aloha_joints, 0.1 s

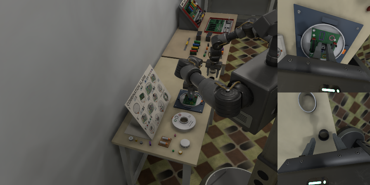R joints 88 29 -124 74 -56 7 23, 586 -321 50, 1 0 -100, -91 -42 -1, 58. L joints 81 -13 -117 56 -65 6 104, 535 -39 38, 0 0 -100, -85 -52 0, 16. Torso joints 803. Base. Camera -350 964 1227, 64 -41 -65, -60 -79 -9
[1.418, -0.232, -2.039, 0.977, -1.127, 0.112, 1.821, 0.14, 1.540, 0.514, -2.163, 1.293, -0.971, 0.126, 0.393, 0.53, 0.803, 0.000, 0.000, 0.000]

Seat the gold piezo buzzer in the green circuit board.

[1.449, -0.195, -2.003, 1.061, -1.155, 0.092, 1.861, 0.14, 1.540, 0.514, -2.163, 1.294, -0.972, 0.126, 0.394, 0.53, 0.803, 0.000, 0.000, 0.000]
